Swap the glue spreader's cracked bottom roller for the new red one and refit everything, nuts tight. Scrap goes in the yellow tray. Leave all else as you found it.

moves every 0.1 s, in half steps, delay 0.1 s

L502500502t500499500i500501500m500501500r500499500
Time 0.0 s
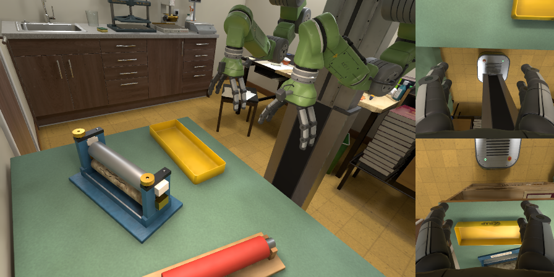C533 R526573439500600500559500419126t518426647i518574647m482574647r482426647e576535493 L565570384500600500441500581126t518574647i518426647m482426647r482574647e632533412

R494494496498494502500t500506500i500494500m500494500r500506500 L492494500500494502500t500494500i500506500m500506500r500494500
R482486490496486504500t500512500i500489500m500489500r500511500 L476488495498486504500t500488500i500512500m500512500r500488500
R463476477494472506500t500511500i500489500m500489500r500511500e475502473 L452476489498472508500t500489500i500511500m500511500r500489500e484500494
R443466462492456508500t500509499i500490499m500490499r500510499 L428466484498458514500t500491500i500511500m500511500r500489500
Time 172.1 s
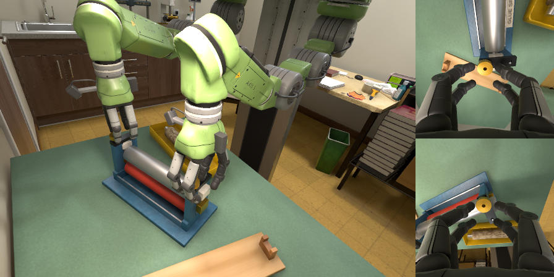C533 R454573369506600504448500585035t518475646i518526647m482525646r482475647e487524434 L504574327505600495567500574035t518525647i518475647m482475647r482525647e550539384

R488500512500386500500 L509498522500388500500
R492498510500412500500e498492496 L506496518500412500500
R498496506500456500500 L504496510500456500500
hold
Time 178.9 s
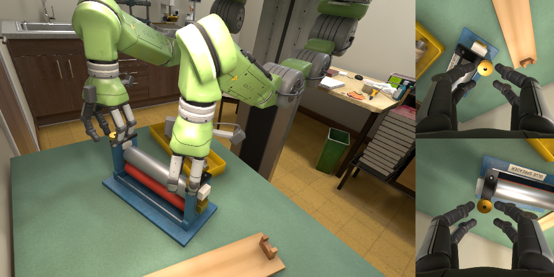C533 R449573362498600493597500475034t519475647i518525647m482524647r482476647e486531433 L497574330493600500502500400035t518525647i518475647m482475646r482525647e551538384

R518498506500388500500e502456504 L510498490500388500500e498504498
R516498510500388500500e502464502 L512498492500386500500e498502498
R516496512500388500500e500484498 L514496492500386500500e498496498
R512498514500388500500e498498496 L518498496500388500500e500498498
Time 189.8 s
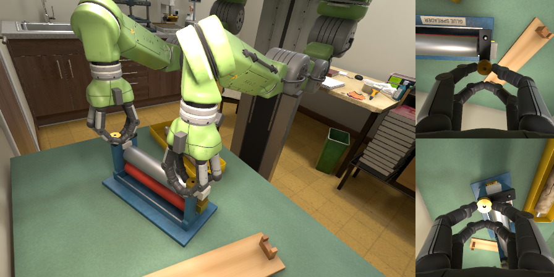C533 R453574362504600494583500555021t519482646i518518646m482505641r482495641e486536431 L498574327496600495576500435021t518518646i518481646m482495641r482505641e552529387

R486498504500612502500i500468484m500482490 L495498520500612500500
R486498508500612502500e500500496 L499498520500610500500i500533484m500517491r500483491e498494498
R488498510500612500500e498498498 L503496522500610500500t501479491i500532485m500516491r500484491e500500498
R488498514500612500500t500523490m500483491r500517491e498496498 L505498522500612500500i500531485e498500496
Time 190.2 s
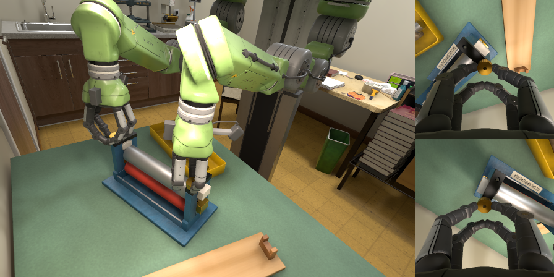C533 R449574362498600493597500477021t518482646i518518646m482505642r482495641e486538431 L497574330493600500504500400021t518518646i518481646m482495642r482505642e553526387

R490498518500612500500e498500498 L509498522500612500500m500516492r500484492e498494496
R491498520500612500500i500468485e498498498 L514498518500612500500t500479491i500530486m500515492r500485492e498494496
R495498520500612500500t501522491i500469485m500484491r500516492e498494498 L516498516500610500500i500529487e498496494
R497498522502612500500t501521491e500492498 L518498514500610500500i500528488m500514493r500486493e496498494
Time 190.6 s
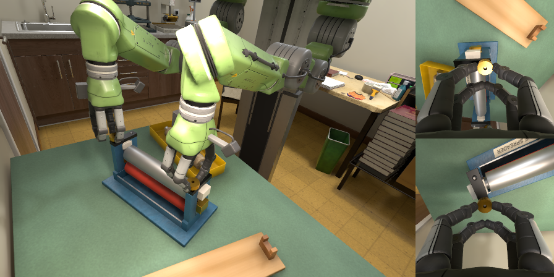C533 R446574364494600496549500413021t518482646i518519646m482505642r482495641e485538431 L498574333495600505430500429021t519519646i518482646m482495642r482505642e553526387

R501498522502612500500i500470485m500485492r500515492e498492496 L520498511500612500500t500480492i500527488m500513493r500487493e496496494
R505498522500612500500t500519492i500471487m500487493r500513493e496494496 L520498509500612500500e496496494
R509498522500610500500t500518493i500472488m500488494r500512494 L520498505500612500500t499481492i500526488m500512494r500488494e496492496
R511498520500610500500i500473488m500489494r500511494 L520498501500612500500i500526489e498492496
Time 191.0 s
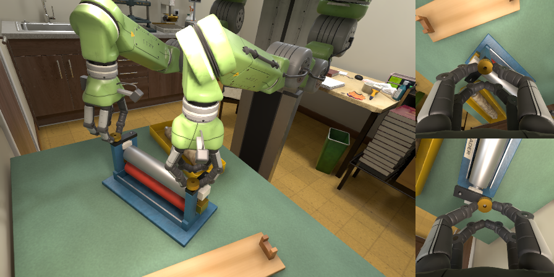C533 R446574368493600502469500405021t518482646i518519646m482505642r482495642e485538431 L501574335500600507400500503021t519519646i518482646m482495642r482505642e553525387

R514498516500610500500t500517493i500474488m500489495r500511495 L518498498500612500500t499482492i500525489m500511494r500489494e496494496
R516498514500612500500t500517493i500475489m500490495r500510495e498496496 L516498496500612500500r500489495e496496496
R518498512500604500500t500517493i500476490m500491496r500509496 L514498494500604498500
R514498510500566498500i500478491 L510498496500566500500
